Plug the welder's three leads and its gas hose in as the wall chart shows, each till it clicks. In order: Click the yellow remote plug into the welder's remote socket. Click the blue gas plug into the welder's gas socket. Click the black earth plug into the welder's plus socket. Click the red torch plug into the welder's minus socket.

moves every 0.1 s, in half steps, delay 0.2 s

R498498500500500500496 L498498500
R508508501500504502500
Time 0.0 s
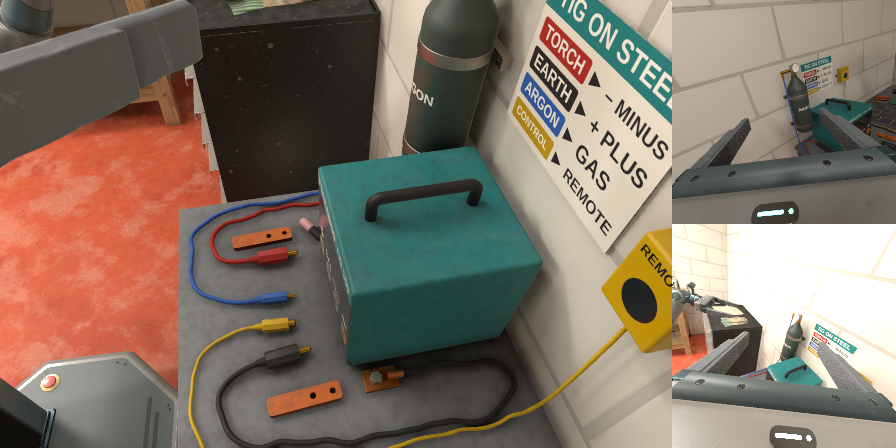C551 R469528307543520588590491458128e444591212 L456567443596510472471511405128e344629450

R524526503497508504492
R545552508495514509500
R565574515492522513494
R576592520492526515500
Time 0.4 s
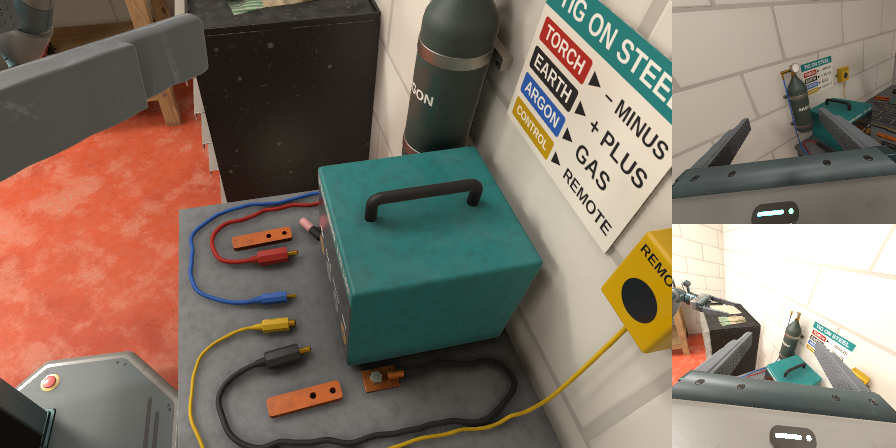C551 R473532308546522586589492454117e444593213 L456567443595510472471511405128e344629450

R577602526492528517493
R570610532492528517500
R562612536492528517494
R551616541492526515500
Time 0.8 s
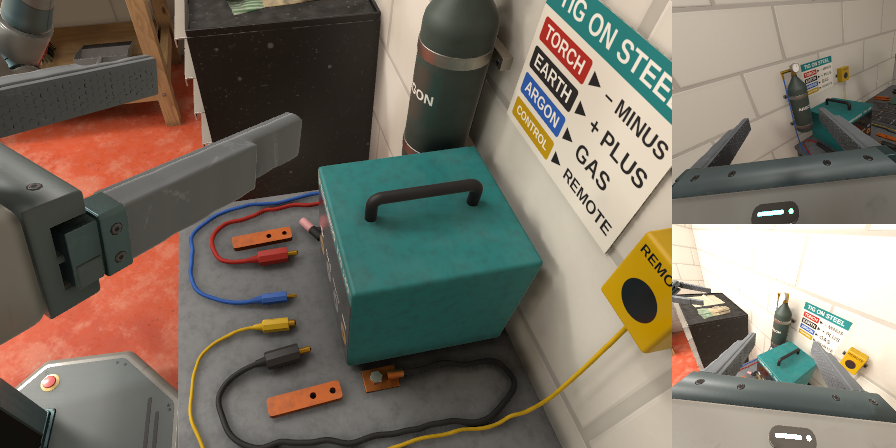C551 R484546312555530578582498443104e442598216 L456567443595510472471511405128e344629450

R541620544492526515494 L496498497
R530622546492526515500
R520622549492526515494
R508622549490524515500e468568576
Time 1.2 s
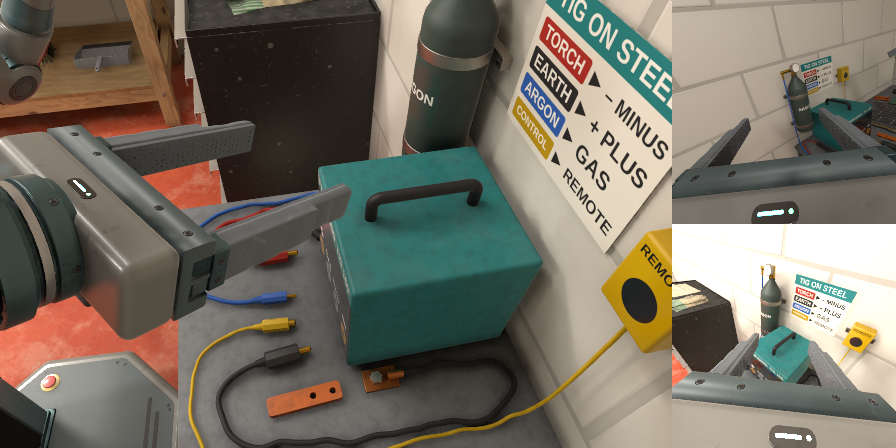C551 R494569320563540566571503430092e439611228 L456567443595510472471511405128e344629450

R498622548490524513493e459568577
R488624547492526515500e454568575
R478624542492526515493e448564570
R473600535492522513500e473534535
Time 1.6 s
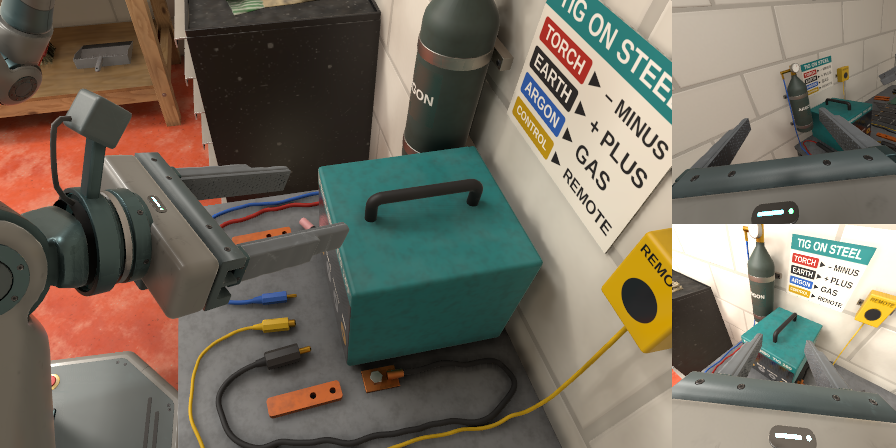C551 R495590329568549554560504420079e432623240 L456567443596510472471511405128e344629450

R477566523495514509500e513486481
R485538510497510506500e549440436
R487524506e572406417
R488524500499504504500e582382414
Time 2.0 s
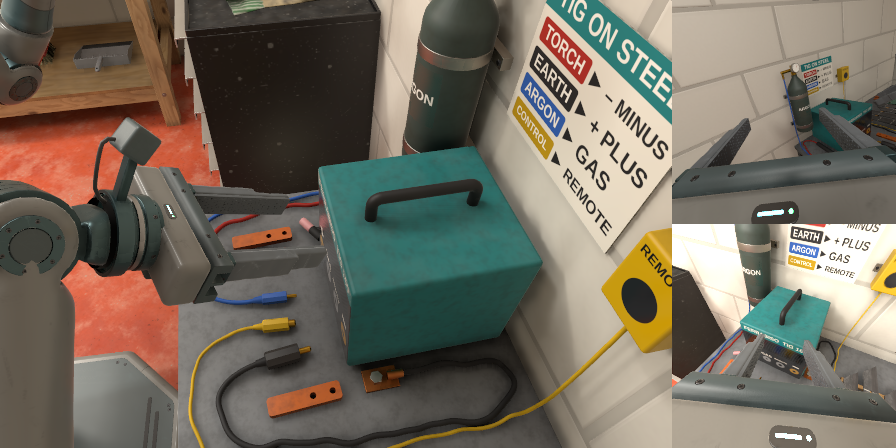C551 R492604334571554546552505414072e429626244 L456567443596510472471511405128e344629450

R487522504499504504500e591362423
R487522506499504506500e597342440
R490524501497504506500e597326456
R488524502497504506500e594318478
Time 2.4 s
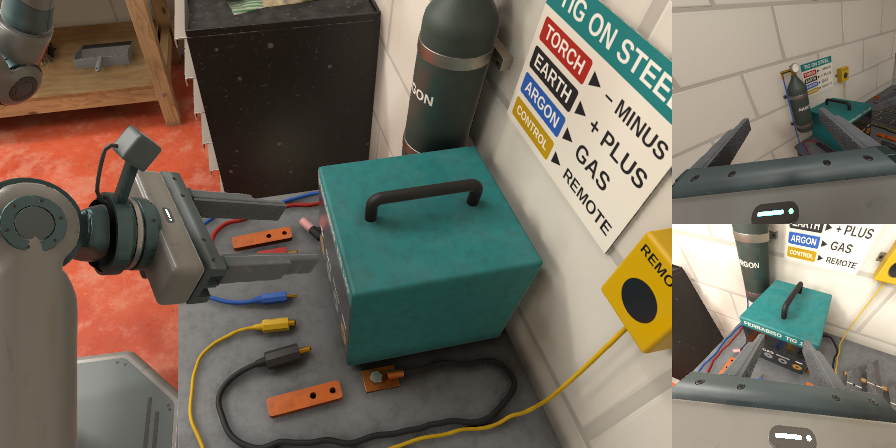C551 R490608335571555543549505413072e442609231 L456567443596510472471511405128e344629450

R488524500497504506500e587312501
R487532494497508508492e579312529
R475554491494516511500e563366555
R461576493492522515483e542448576
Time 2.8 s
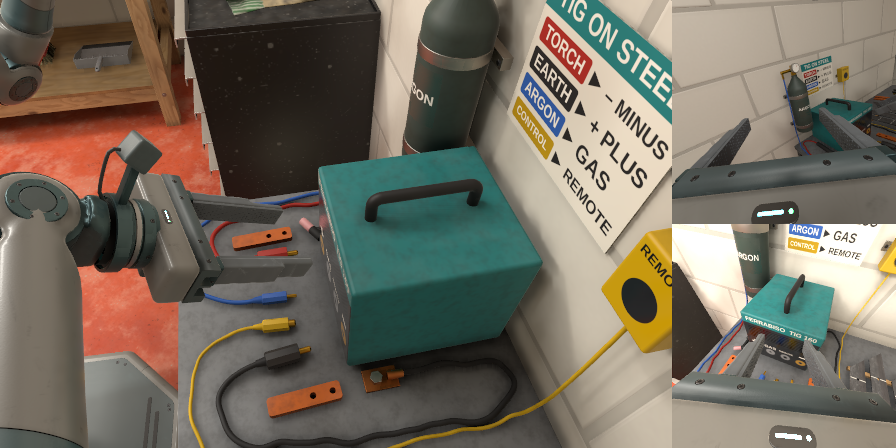C551 R488613337571558540545505411072e461572228 L456567443596510472471511405128e344629450

R444594495489528519500e523526586
R432602493489532521474e508568588
R434610493489534523500e497584586
R444612499489534521496e498566589
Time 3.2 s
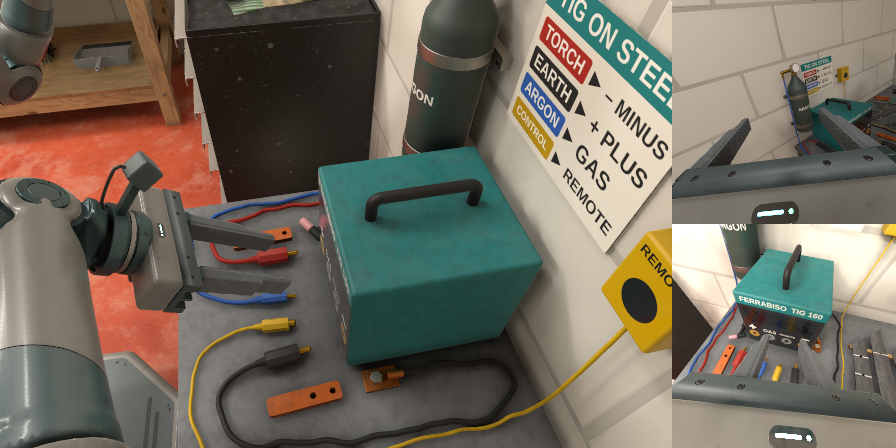C551 R482625336571565529534505406046e466567237 L456567443596510472471511405128e344629450

R461604503489530519500e503536587
R477588509492524515500e508510578
R489564507494518511500e508496560
R493542505497512508500e507492541
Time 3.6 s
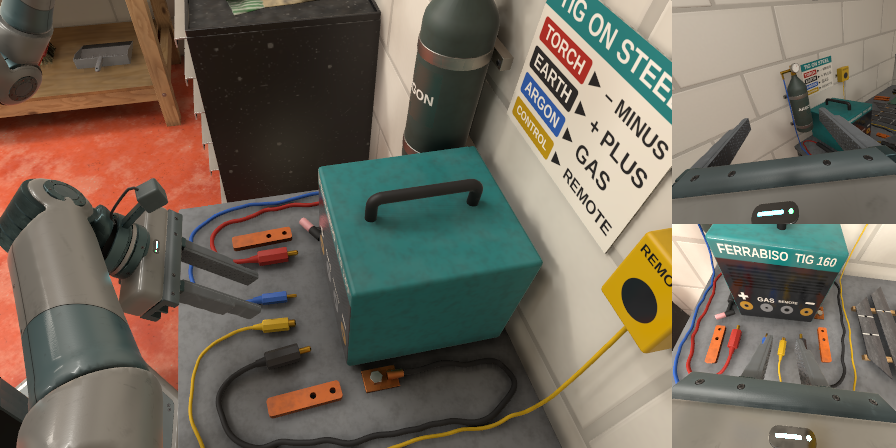C551 R473644336566574511515502401042e466578252 L456567443596510472471511405128e344629450

R496522501e505492525
hold
hold
hold
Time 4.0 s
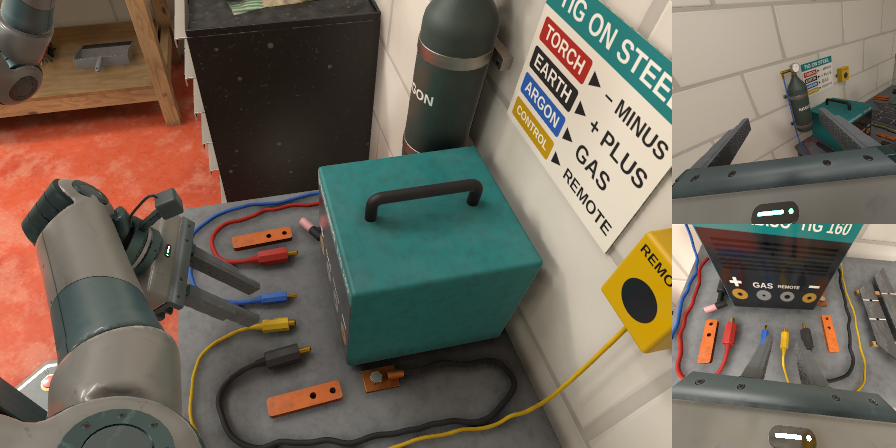C551 R472651337564577505508500400042e468577261 L456567443595510472471511405128e344629450

hold
hold
hold
R499496496
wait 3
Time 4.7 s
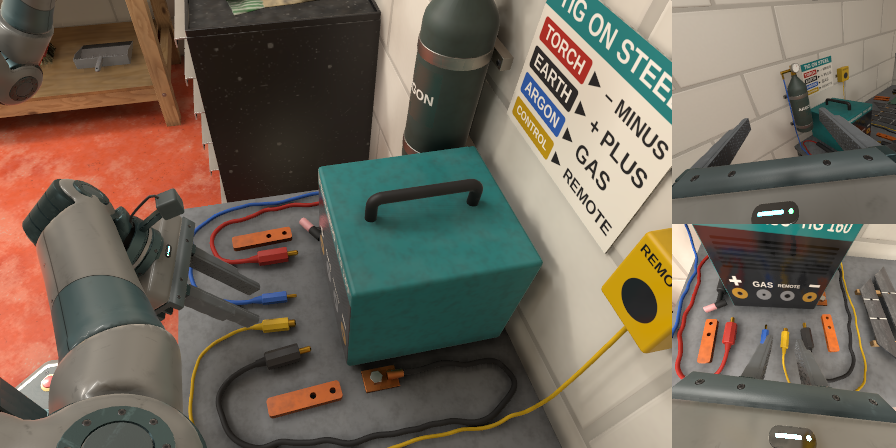C551 R472651337564577505508500400042e468577261 L456567443595510472471511405128e344629450

R507510493498496500500
R517524490498492500497
R529538492500492500500
R535546497500494500493
R530548500
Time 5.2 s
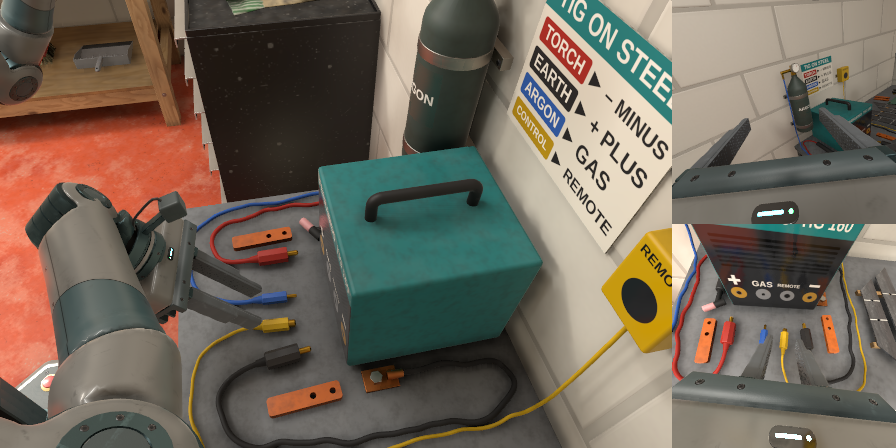C551 R474653336564577506511499401039e467577259 L456567443595510472471511405128e344629450

R522546501e494516499
R514536500
R508524499
R504512499
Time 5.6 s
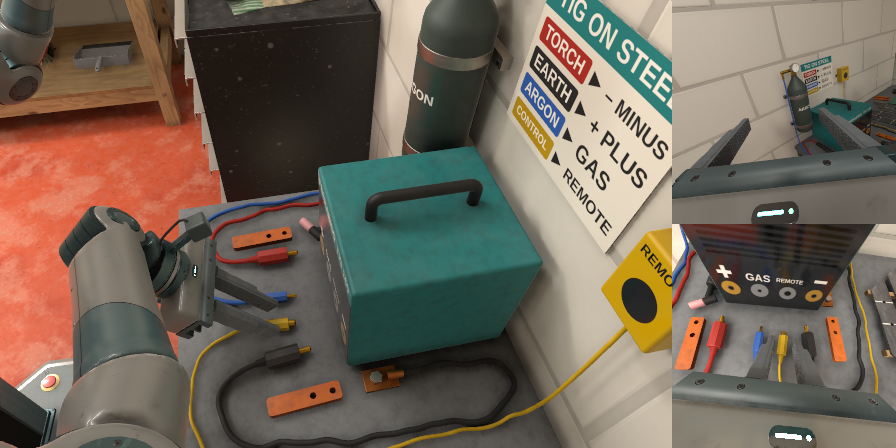C551 R479662337563577507512499401033e466580258 L456567443595510472471511405128e344629450

R500504498502500500497
hold
R498498498500500500468
hold
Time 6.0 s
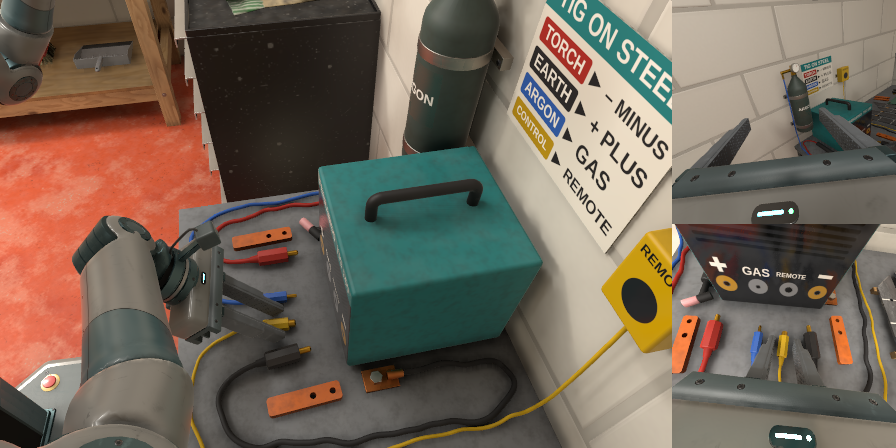C551 R480664337563577508512500401032e466581258 L456567443595510472471511405128e344629450

hold
hold
hold
hold
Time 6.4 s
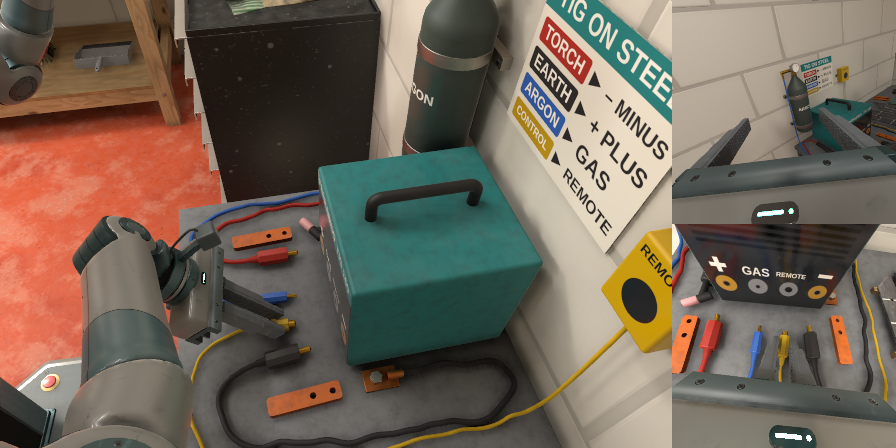C551 R480664337563577507512499401018e466581258 L456567443595510472471511405128e344629450

R500480498
R506462499
R520444501500496500500
R536442503500494500500e518442486
R544452506500490500500e516444484
R544468506500490500500
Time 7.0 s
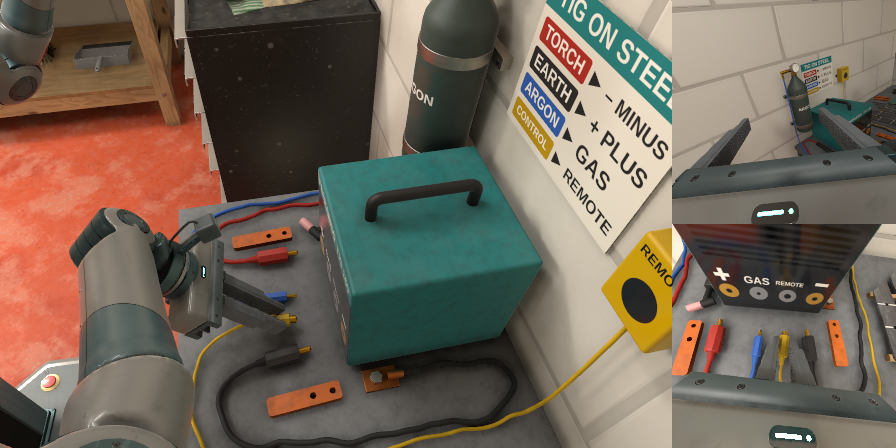C551 R482658337563577508514499401018e468576256 L456567443595510472471511405128e344629450

R534482504500490500500
R524490503
R514494500502496500500
hold
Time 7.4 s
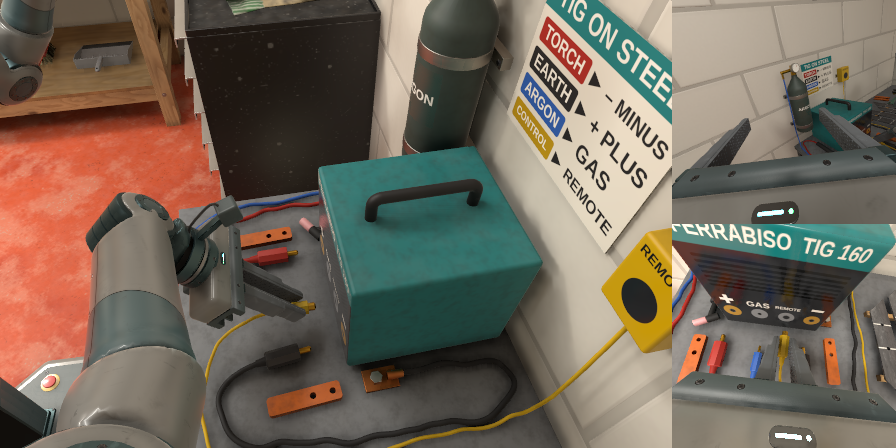C551 R489653338563577511518499402018e469570254 L456567443595510472471511405128e344629450

R500498498
hold
hold
hold
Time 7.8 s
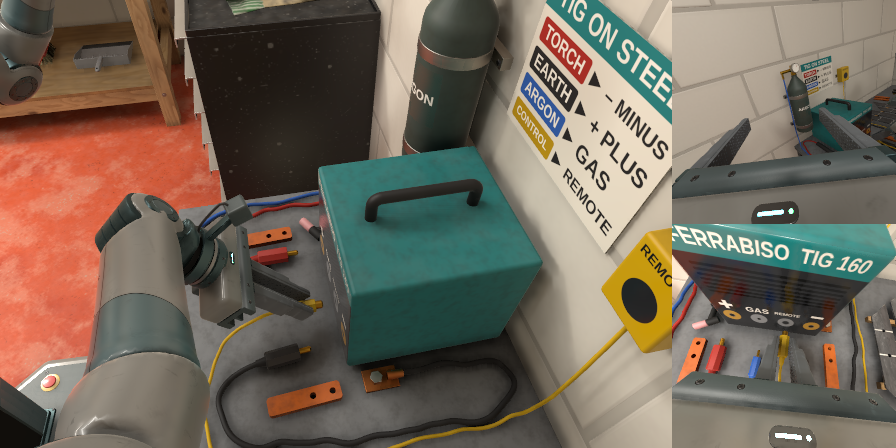C551 R491653338562577513520500402018e469569253 L456567443595510472471511405128e344629450

hold
R496498497
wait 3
R510500501
R524502505500500498500
R529502506
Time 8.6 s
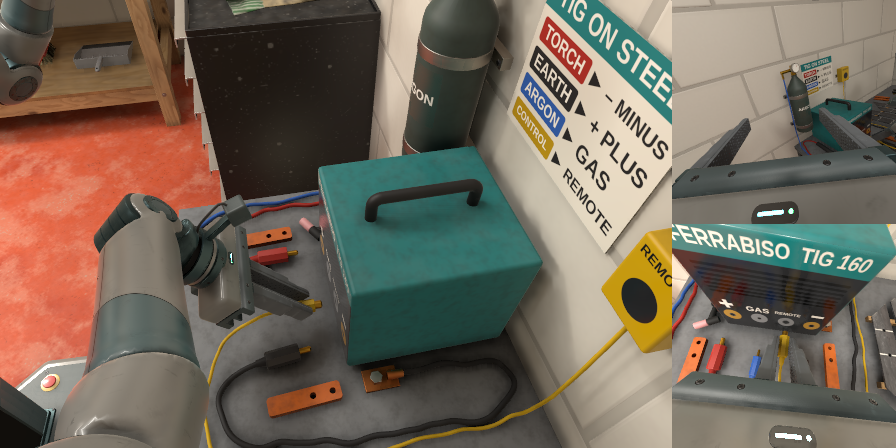C551 R491653338562577513520500402018e469569253 L456567443595510472471511405128e344629450

R530500504
R526498503
R526498501e503490506
R526498501500500498500
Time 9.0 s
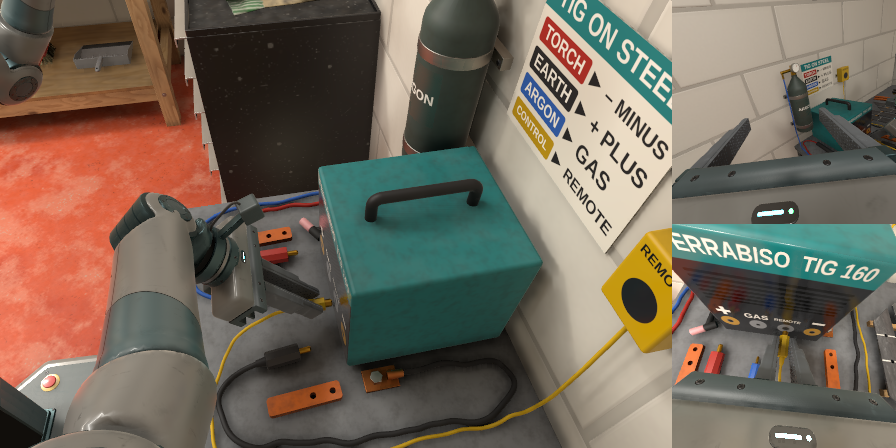C551 R496653339563577513520500402018e469569254 L456567443595510472471511405128e344629450

R536498503501500494500
R538502501
R538500501
R538498501503500492500
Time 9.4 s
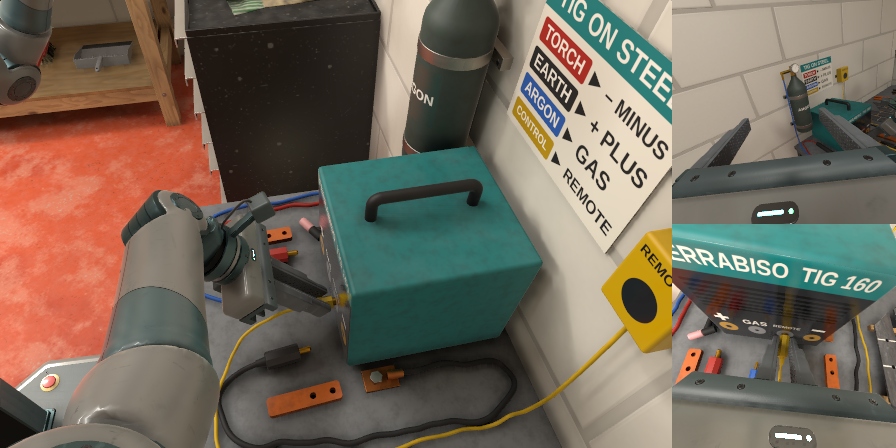C551 R497653340562577513520500402018e470568254 L455566443596510472471511405128e344629450

hold
hold
hold
hold
